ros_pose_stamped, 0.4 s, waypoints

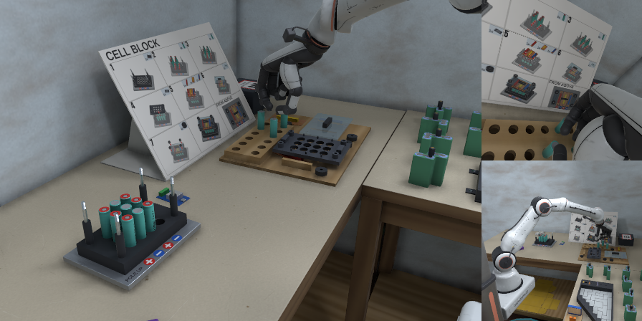R 694 -417 87, 4 12 -99, 93 -37 -1, 7, tips 24 46 154, 25 87 157, 9 61 105, -14 57 93, -31 56 84. Base. Camera 173 497 469, 51 -74 -44, -83 -56 0
pose: {position: {x: 0.6941, y: -0.4170, z: 0.0870}, orientation: {x: -0.826, y: -0.560, z: -0.049, w: 0.038}}
gripper: {position: 0.0066}
thumb: {thumb_x: 0.0240, thumb_y: 0.0464, thumb_z: 0.1544}
index: {index_x: 0.0251, index_y: 0.0873, index_z: 0.1569}
middle: {middle_x: 0.0089, middle_y: 0.0614, middle_z: 0.1050}
ring: {ring_x: -0.0137, ring_y: 0.0570, ring_z: 0.0934}
little: {little_x: -0.0306, little_y: 0.0559, little_z: 0.0844}
base: {forward: 0.0000, left: 0.0000, turn_left: 0.000}

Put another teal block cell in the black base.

pose: {position: {x: 0.6946, y: -0.4180, z: 0.0810}, orientation: {x: -0.826, y: -0.560, z: -0.050, w: 0.033}}
gripper: {position: 0.0067}
thumb: {thumb_x: 0.0241, thumb_y: 0.0470, thumb_z: 0.1544}
index: {index_x: 0.0248, index_y: 0.0869, index_z: 0.1569}
middle: {middle_x: 0.0088, middle_y: 0.0616, middle_z: 0.1048}
ring: {ring_x: -0.0138, ring_y: 0.0569, ring_z: 0.0933}
little: {little_x: -0.0303, little_y: 0.0557, little_z: 0.0842}
